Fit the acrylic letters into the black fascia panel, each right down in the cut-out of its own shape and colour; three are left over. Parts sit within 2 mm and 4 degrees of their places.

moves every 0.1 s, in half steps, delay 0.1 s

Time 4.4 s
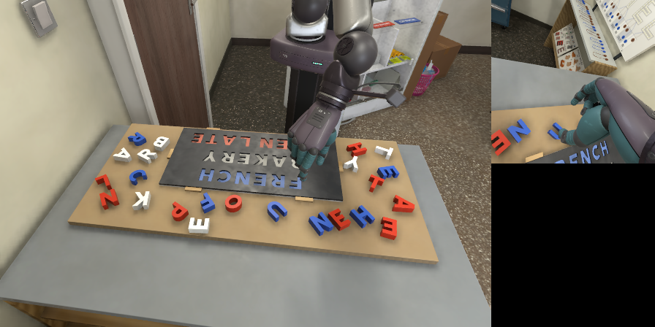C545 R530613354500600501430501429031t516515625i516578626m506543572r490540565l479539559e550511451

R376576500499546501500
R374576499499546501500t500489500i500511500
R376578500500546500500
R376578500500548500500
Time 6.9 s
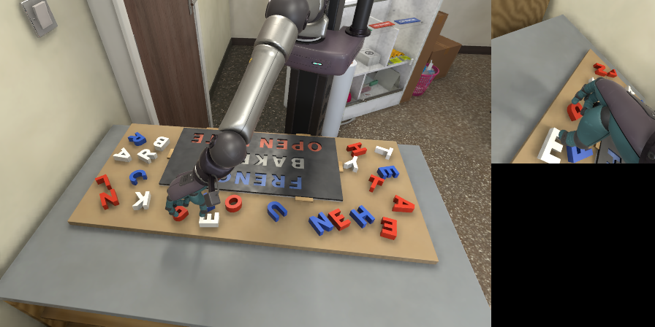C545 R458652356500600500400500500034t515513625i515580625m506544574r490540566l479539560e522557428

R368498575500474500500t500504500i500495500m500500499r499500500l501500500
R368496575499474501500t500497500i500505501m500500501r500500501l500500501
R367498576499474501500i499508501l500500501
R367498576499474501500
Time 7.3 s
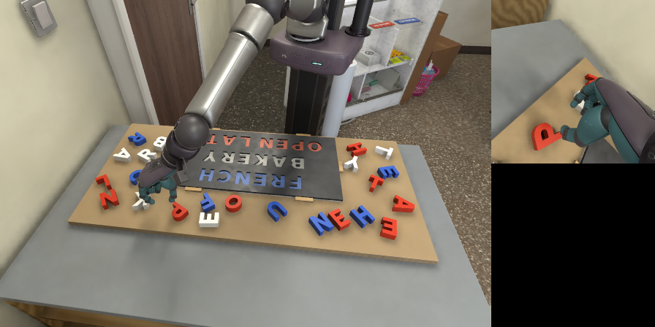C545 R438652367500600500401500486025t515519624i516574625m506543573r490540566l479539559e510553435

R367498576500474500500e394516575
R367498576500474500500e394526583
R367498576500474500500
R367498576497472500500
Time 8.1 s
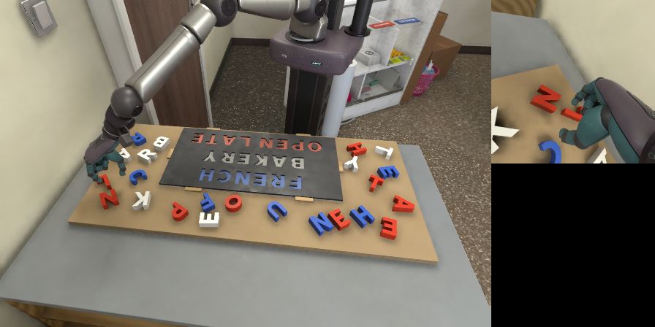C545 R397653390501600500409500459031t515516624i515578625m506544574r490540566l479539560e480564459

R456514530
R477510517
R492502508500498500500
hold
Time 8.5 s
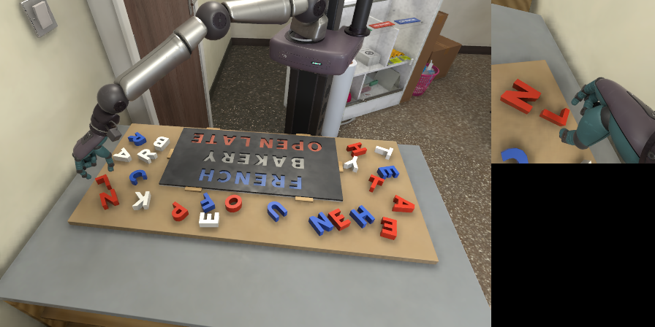C545 R387655395500600500412500453031t515516624i515578625m506544574r490540566l479539560e475574463

hold
hold
Rt500501500i500499500
R503502497t500505500i500496500r500500499
R503508494t501509499i501492499m500500497r500500497l500500498
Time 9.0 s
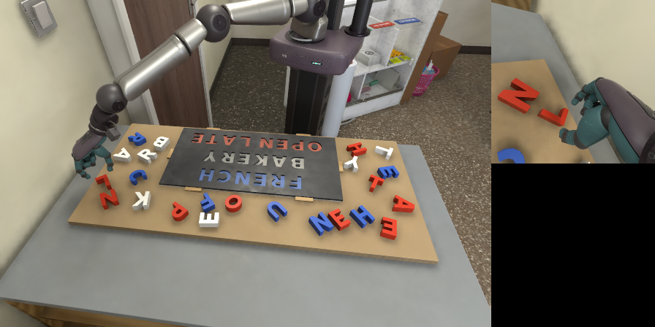C545 R386655395500600500412500453030t515516624i515578625m506544574r490540566l479539560e475575463

R503518494t499500500i500499500m501500500r499500500l501500500
R503524497t500497500m500500501r500500501l500500501
R501524501l500500501
R501522501t500498500
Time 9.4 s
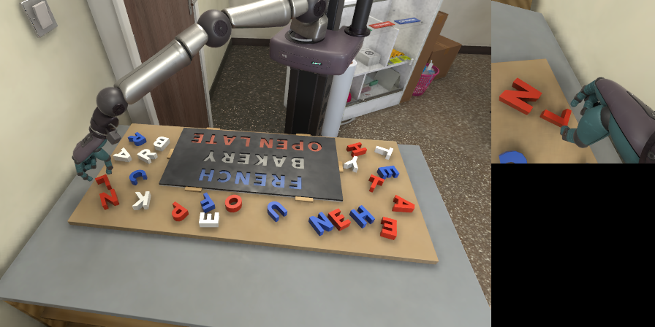C545 R386658394501600500412500453026t515518624i515576625m506543574r490540566l479539560e476581462

Ri500501500
hold
hold
hold
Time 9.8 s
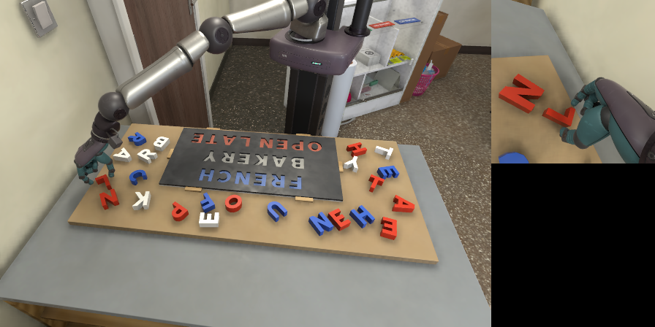C545 R386660394500600500412500453028t515517624i515576625m506543574r490540566l478539560e477583462

hold
hold
R506498503
R507496504
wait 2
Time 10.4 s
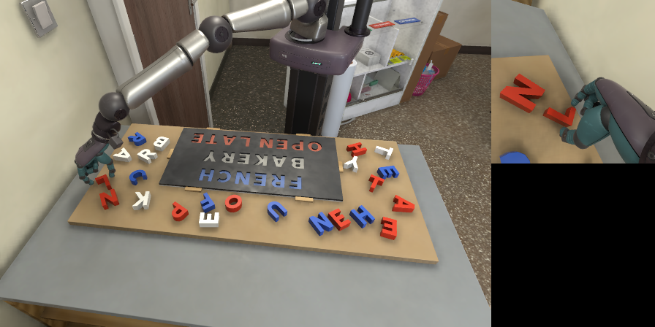C545 R387660394500600500412500453028t515517624i515577625m506543574r490540566l478539560e476581462

hold
hold
Rt500505500i500495500
hold
Ri500495500
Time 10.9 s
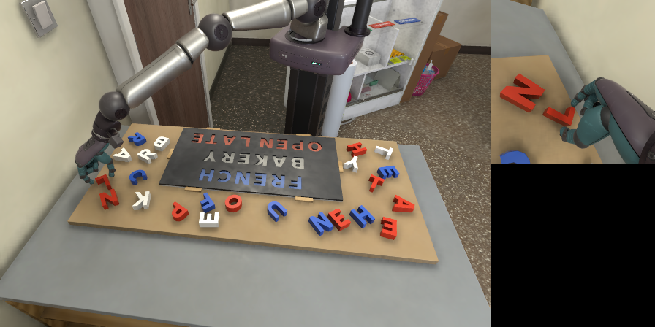C545 R387660394500600500412500453023t515521624i515573625m506543574r490540566l478539560e476581462

Rt500504500i500495500
Ri500495500
Rt500503500i500495500
Rt499500500i500498500
Rt500505499i500494498m500500499r500500499l500500499
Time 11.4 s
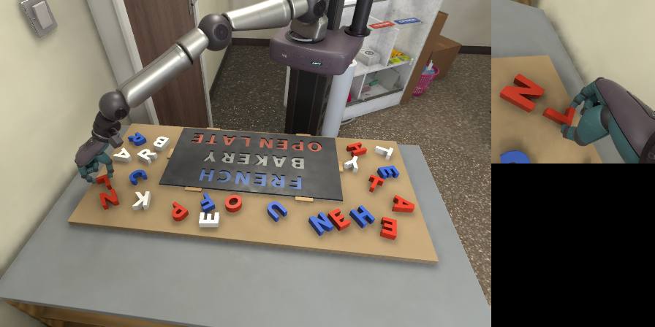C545 R387660394500600500412500453018t515523624i515569626m506543574r490540566l478539560e476581462

R501496501t501510498i501490497m500500497r500500497l501500497
R503476503t501513497i501488497
R506454503501502501500m500500497r500500497l501501497
R523444508501504501500t501513497i502488497m500500497r500500497
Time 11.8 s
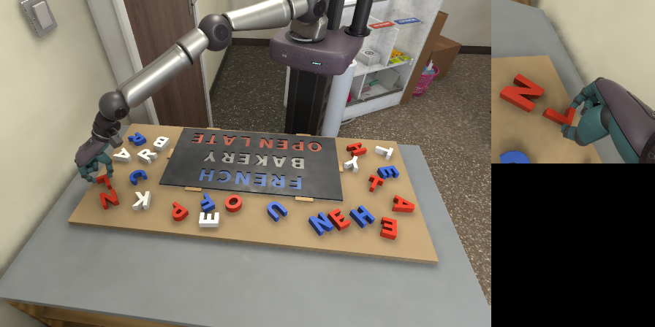C545 R387660394501600500412500453017t515524624i515567625m506544572r490540564l479539557e476581462

R545450517501508501500m500500497r500500497l500500498
R576464531500512500500m500500497r500500497l500500498
R600476544500516500500
R617486555500520500500m500500497r500501497l500501498
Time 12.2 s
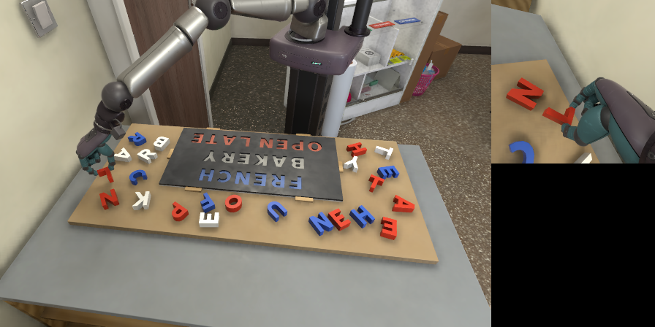C545 R392652396500600500410500456016t515524624i516567625m506544568r490540560l479540554e477563463

R629494561500522500500
R632498564501524499500m500500497l500501498
R634498564500524497500r499501499
R634498564500524497500
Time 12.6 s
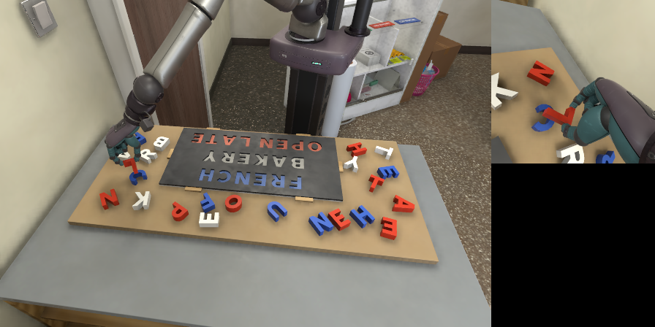C545 R413651405499600500406499467016t515524624i516567625m506544564r491541557l478541552e495538453

R634498561501524499500m500501499r499501499
R634498561501524499500
R633498559500524500500
R632498561500522500500
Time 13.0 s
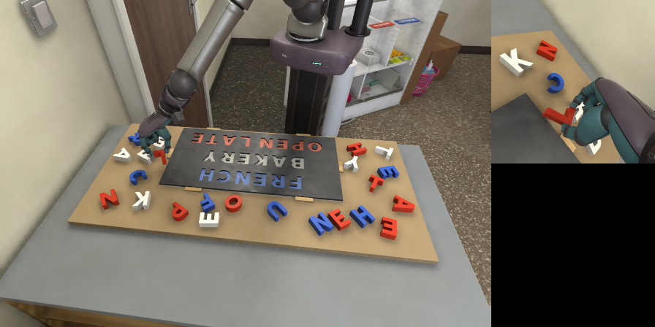C545 R432651413500600500402500478017t515524624i516567625m506545563r490542556l478541551e511532445

R632498561500522500500
R632498561503522500500
R633498559503524500500
R633500559501524499500
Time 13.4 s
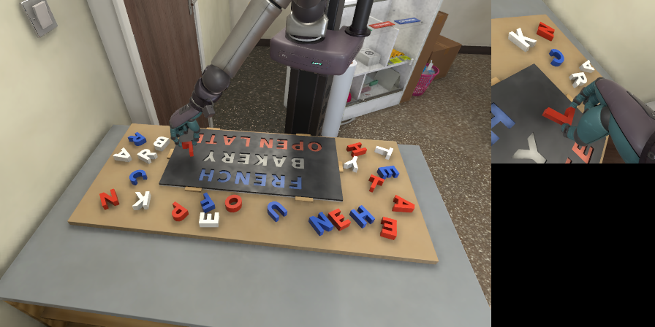C545 R452651422500600499400500490017t515524624i516567625m506545563r490542556l478541551e533529437

R632500558500522500500
R626500558500522500500
R620500555500520500500
R609500549501520499500
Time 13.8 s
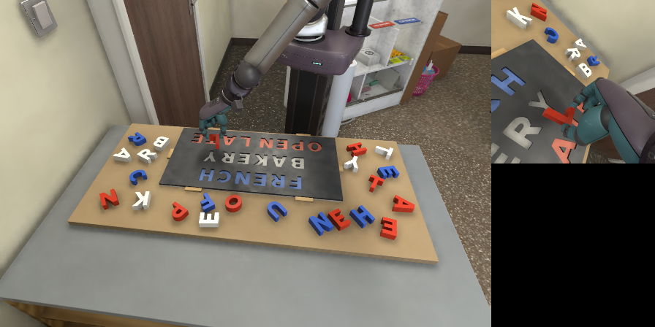C545 R473651431500600500400500503017t515524624i516567625m506545563r490542556l478541551e555529435

R596502545501516499500
R579506537501514499500
R562514531500510500500
R547520524500508500500
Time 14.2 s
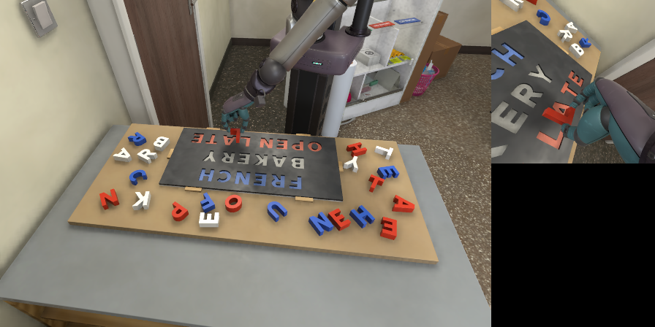C545 R491651439500600500401500513017t515524624i516567625m506545563r490542556l478541551e573530438

R533524518500506500500
R521522513
R513518507
R506512506
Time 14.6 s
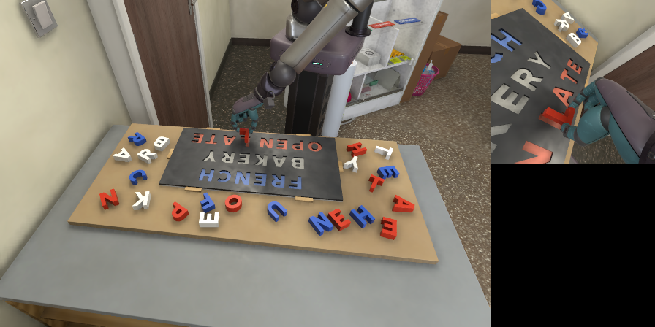C545 R496654441499600500401499516017t515524624i516567625m506545563r490542556l478541551e577533437

hold
hold
hold
hold
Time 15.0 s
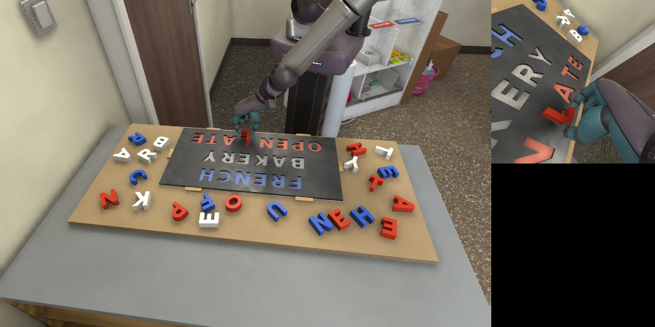C545 R497656442500600500401500516017t515524624i516567625m506545563r490542556l478541551e578534437

hold
hold
R496500501
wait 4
R499502501500502500500
R500504500500504500500
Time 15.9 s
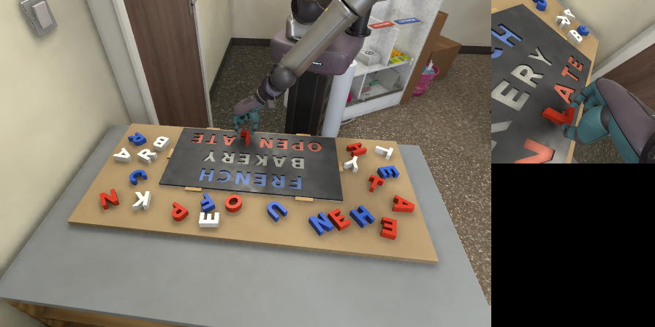C545 R496656441500600500401500516017t515524624i516567625m506545563r490542556l478541551e577535437

R500506500t502512497i501488497r500501499
hold
R500506503
R500508503
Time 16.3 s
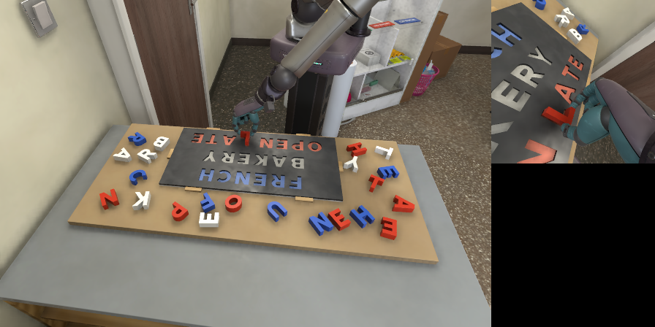C545 R496657441500600500402500518017t516525624i515567625m506545563r490543556l478541551e577535436

R500510503
R499510501
hold
hold
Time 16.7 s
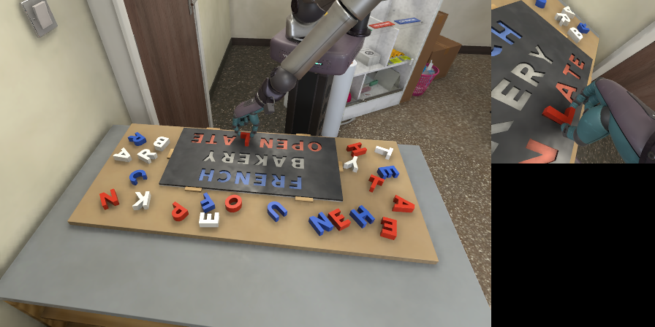C545 R496659441500600500402500518017t516524624i515567625m506545563r490543556l478541551e577537435

hold
R500500503
hold
hold
R500490503
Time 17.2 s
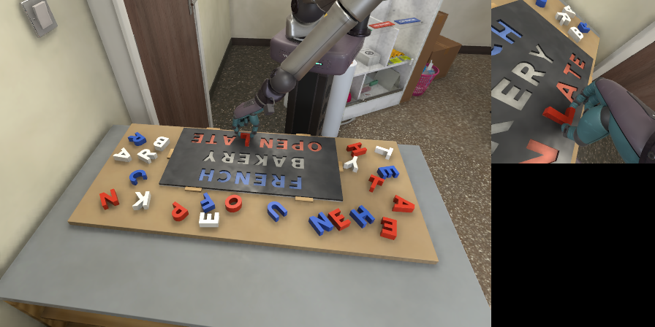C545 R496659441500600500402500518017t516524624i515567625m506545563r490543556l478541551e577537435

R500480503
R500480503
hold
hold
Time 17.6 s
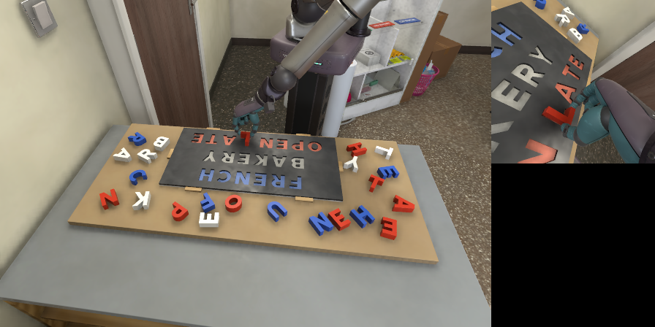C545 R496657441500600500402500518017t516524624i515567625m506545563r490543556l478541551e577535436

hold
R499498501t500512497
hold
hold
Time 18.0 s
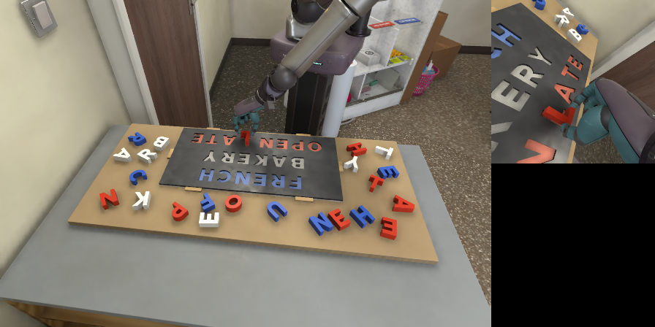C545 R496656441500600500402500518017t516524624i515567625m506545563r490543556l478541551e578535436

R497502503500496500500
R499506504500492500500
R497508506
R499506504499494499500
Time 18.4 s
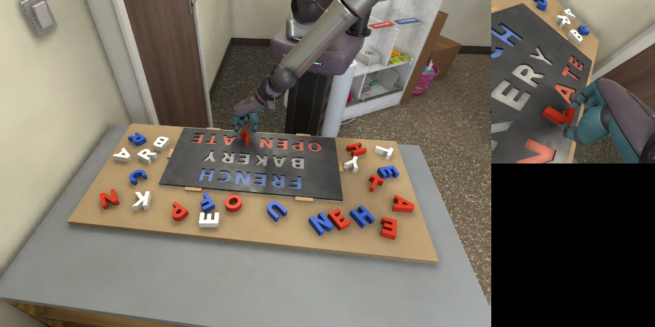C545 R496657441500600500401500515017t516524624i515567625m506545563r490543556l478541551e577536436

R499506504
R500508503
R500510503500500500500
R500510503
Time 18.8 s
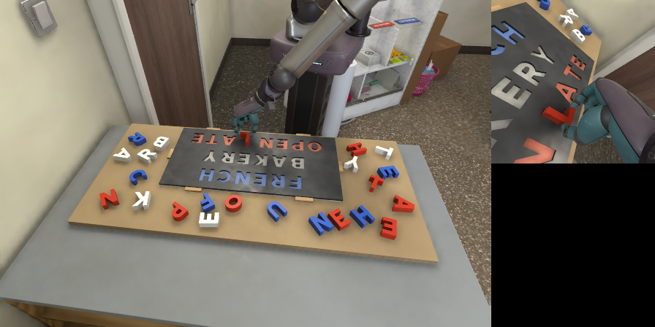C545 R496658441500600500401500514017t516525624i515567625m506545563r490543556l478541551e577536435

R500510503
hold
hold
hold
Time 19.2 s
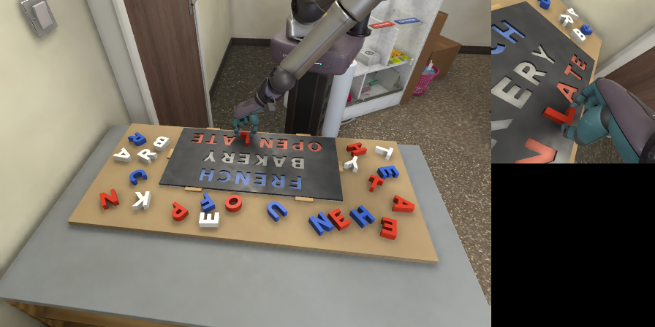C545 R496659441500600500401500514017t516524624i515567625m506545563r490543556l478541551e577537435

R500494503
R500484503t499512498
R500484503
hold
hold
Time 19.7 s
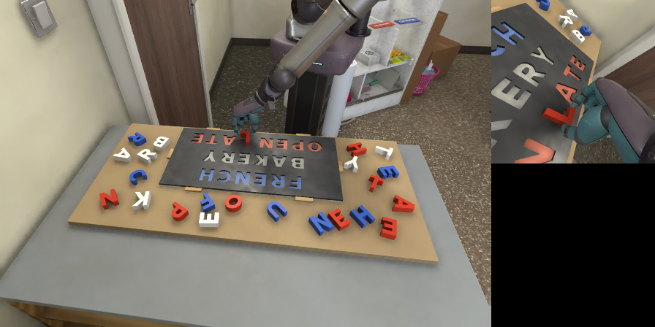C545 R496657441500600500401500514017t515524624i515567625m506545563r490543556l478541551e577536436

hold
hold
R499498504496502499500
R499500504490504499500
R499500504486506500500
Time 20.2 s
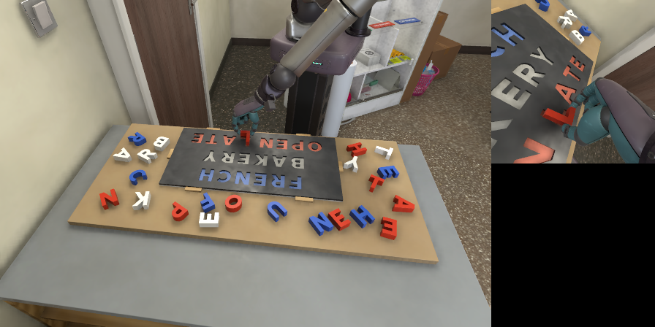C545 R496657441500600499401500515017t514524624i515567625m506545563r490543556l478541551e576535436

R499502504483508500500t502513497
R500502506484508499500
R500502506487506499500
hold
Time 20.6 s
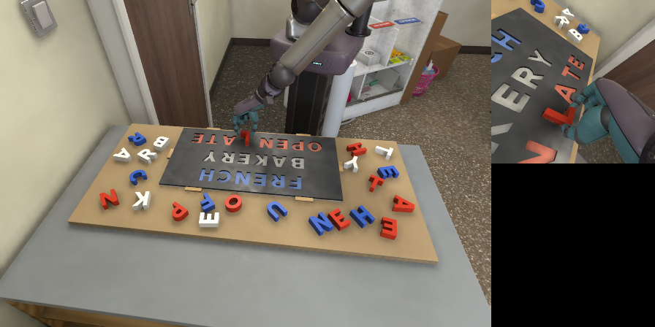C545 R496657441500600491402502518017t515524624i515567625m506545563r490543556l478541551e575535436

hold
hold
R499498501
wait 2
R500502503
R500504503500498500500e507512496
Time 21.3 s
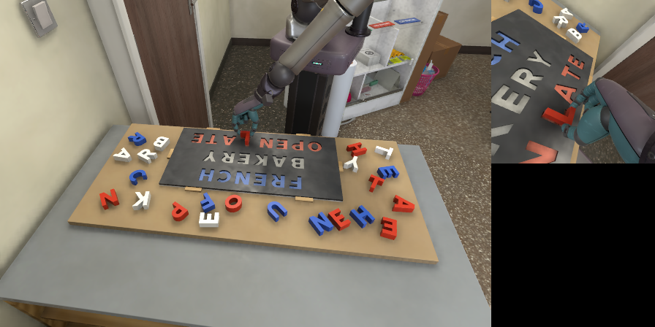C545 R496657441500599489402503519017t515524624i515567625m506545563r490543556l478541551e574535436

R501508501
R500508500
R500506500500496500500
hold
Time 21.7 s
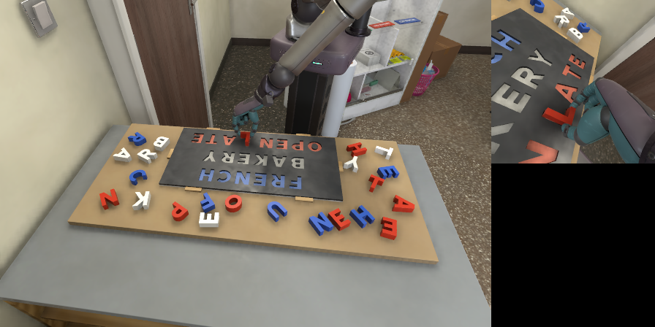C545 R496658441500599489402503518017t515524624i515567625m506545563r490543556l478541551e575536435

R500500503
R501500504500502500500
R500500506500504500500
hold
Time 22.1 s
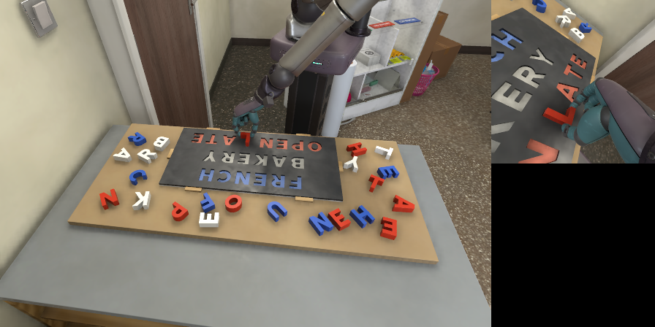C545 R496659441501599489401502517017t515524624i515567625m506545563r490543556l478541551e576537434

R499500504499500499500
R499500504499496499500
hold
R497500503500498500500
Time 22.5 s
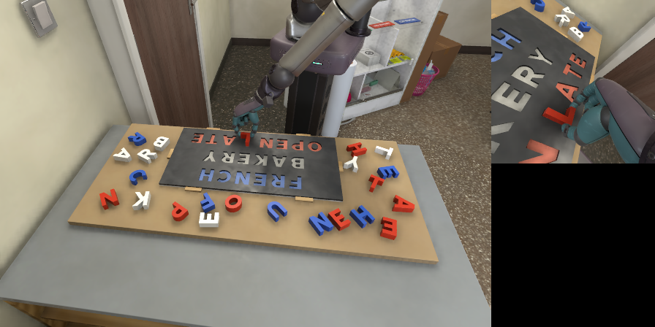C545 R496659441501599489402503518017t515524624i515567625m506545563r490543556l478541551e575537434

R497500503500504500500
hold
R499500501
R500500500500500500500
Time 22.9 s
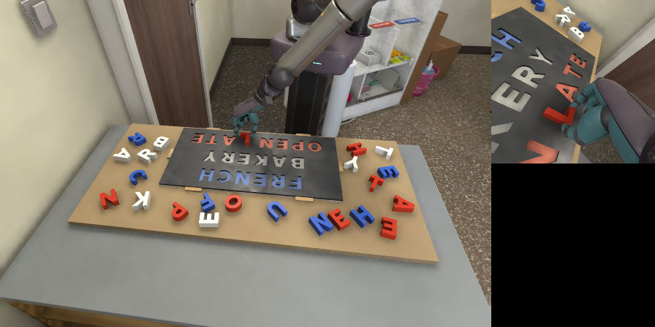C545 R496659442501599489402503518017t515524624i515567625m506545563r490543556l478541551e575537434

hold
R500500503
R500502503
R500506503
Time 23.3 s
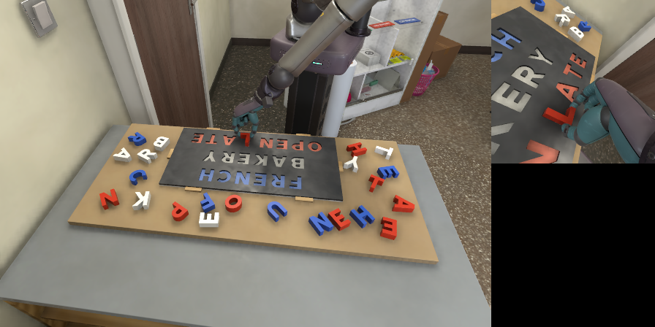C545 R496659441501599489402503518017t515524624i515567625m506545563r490543556l478541551e575537434

hold
R500504503
hold
hold
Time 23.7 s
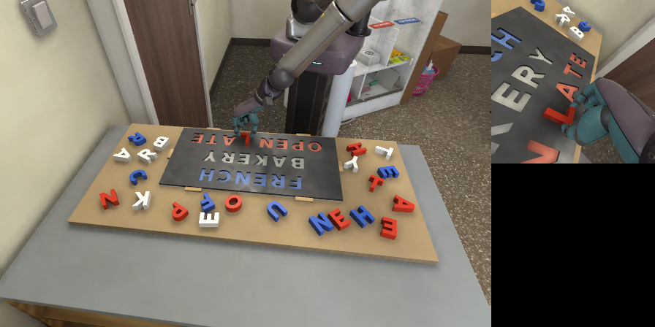C545 R496659441500599489402503518017t515524624i515567625m506545563r490543556l478541551e575538434

R500494503
R500484503
hold
R500486503
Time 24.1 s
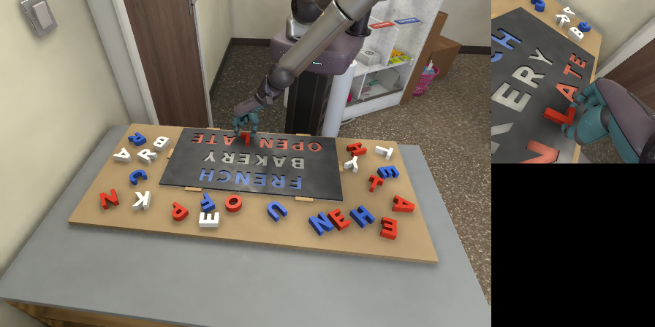C545 R496658441501599489402503518017t515524624i515567625m506545563r490543556l478541551e575536435

hold
hold
hold
R499502504499500501500
R499504504497498503500
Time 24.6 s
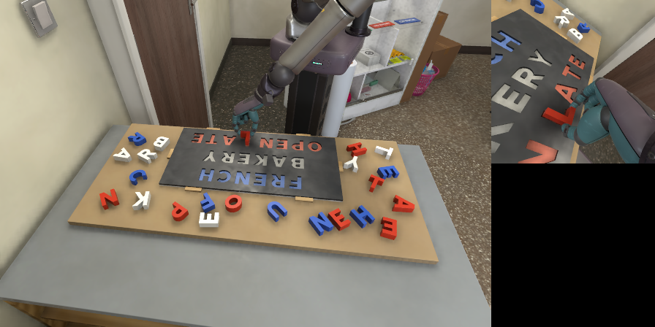C545 R496657441501599489402503518017t515524624i515567625m506545563r490543556l478541551e575535435

R499508501
R497508500
R500506500500498500500
R501504501500496500500
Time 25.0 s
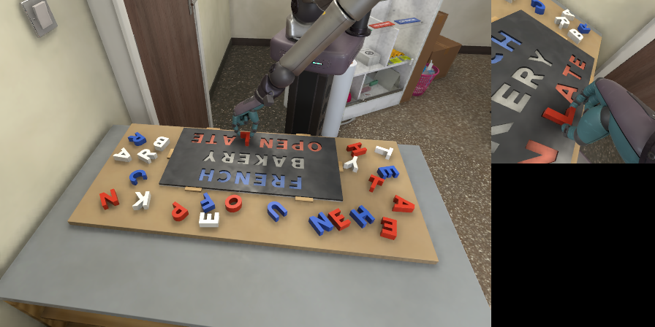C545 R496659441500599488401502517017t515524624i515567625m506545563r490543556l478541551e576538434

R503502503500500500500
R501500504500504500500
R501500504500506500500
R500500506
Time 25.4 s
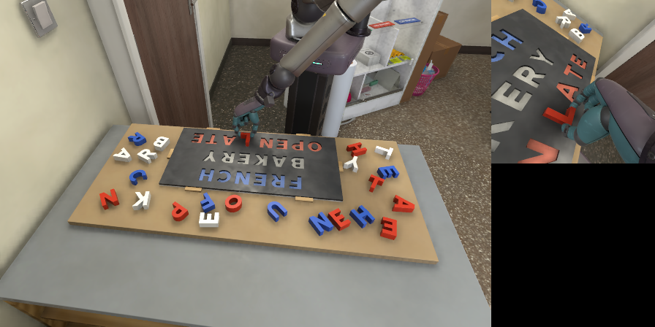C545 R496659441500599488402502517017t515524624i515567625m506545563r490543556l478541551e577538434

R499500507500500500500
R497500506500494500500
hold
R496500504500498500500
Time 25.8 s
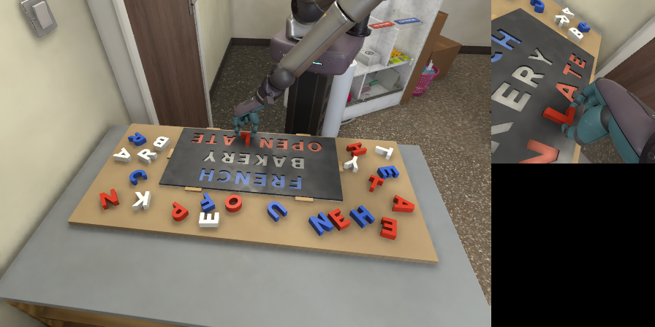C545 R496659442500599488402502517017t515524624i515567625m506545563r490543556l478541551e577538434

R496500501500504500500
R497500500500508500500
R497500500500504500500
R500500500500500500500
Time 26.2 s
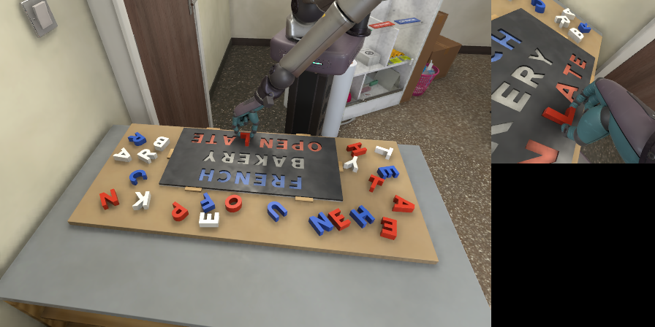C545 R496659442500599488402502518017t515524624i515567625m506545563r490543556l478541551e576538434

hold
R500500503
R501502504
R501506504
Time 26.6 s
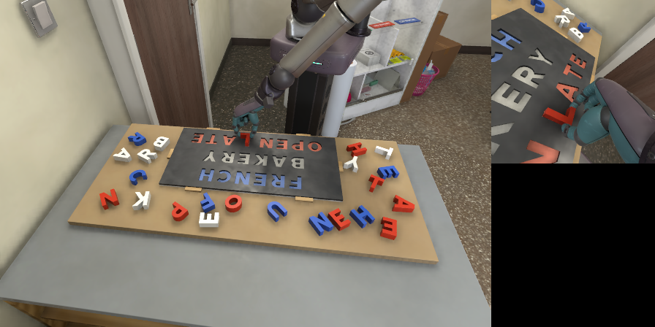C545 R496659441500599488402502518017t515524624i515567625m506545563r490543556l478541551e576538434

hold
hold
hold
R500494503
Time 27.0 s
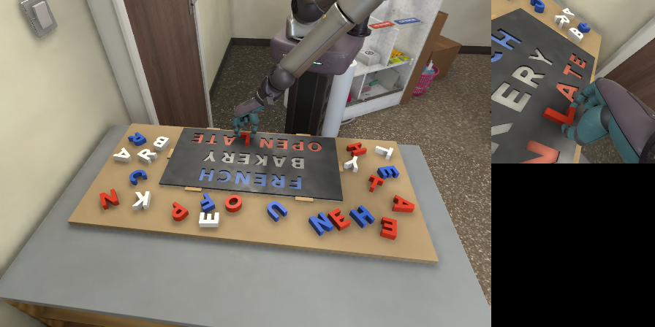C545 R496660442499599488402501518017t515524624i515567625m506545563r490543556l478541551e577539434

R500486503
R500484503
hold
hold
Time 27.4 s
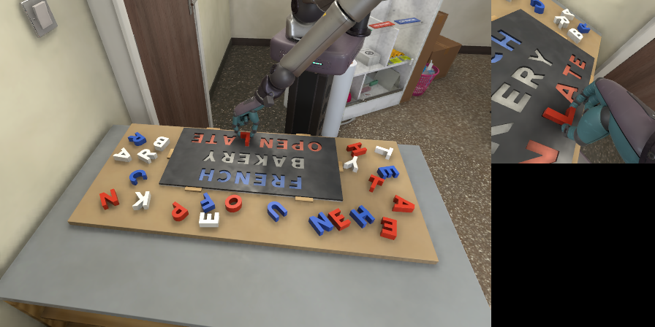C545 R496658442499599489402501518017t515524624i515567625m506545563r490543556l478541551e577537435

hold
R499498501
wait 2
R500502503
R499504501
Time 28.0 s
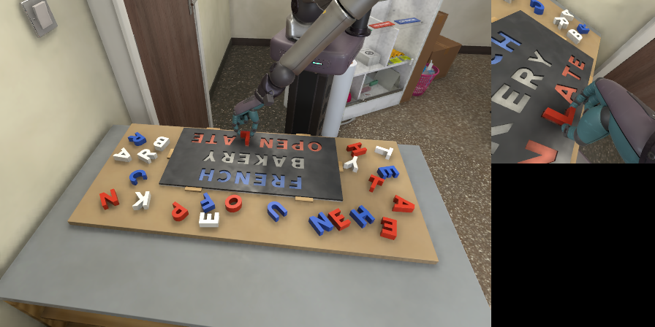C545 R496658442500599489402502518017t515524624i515567625m506545563r490543556l478541551e576536435

R499506501
R499508499500498503500
R500506500500496503500
R501504501500494500500
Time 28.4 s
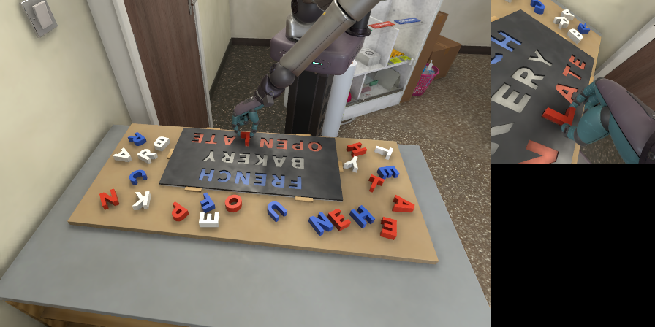C545 R496658441499599489402501518017t515524624i515567625m506545563r490543556l478541551e577538435

R503502503500498500500
R503500506500506500500
R503500506500508500500
R501500507
